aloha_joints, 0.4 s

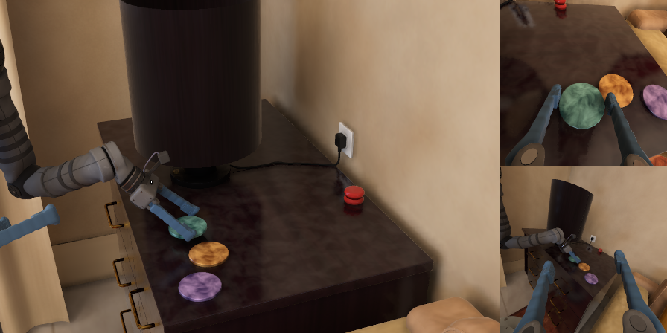R joints -16 23 39 137 -96 96 -101, 340 -237 299, 44 89 -9, 83 -36 43, 124. L joints 1 10 -21 122 15 -93 -124, 535 178 42, 73 7 -68, 10 -100 0, 93. Camera 804 -1089 866, -8 88 -46, 100 9 -1
[0.021, 0.167, -0.369, 2.122, 0.260, -1.617, -2.163, 0.75, -0.281, 0.403, 0.685, 2.399, -1.681, 1.678, -1.761, 1.00]

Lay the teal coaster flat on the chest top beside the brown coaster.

[-0.066, 0.197, -0.393, 2.153, 0.205, -1.549, -2.154, 0.67, -0.281, 0.403, 0.685, 2.400, -1.682, 1.677, -1.760, 1.00]
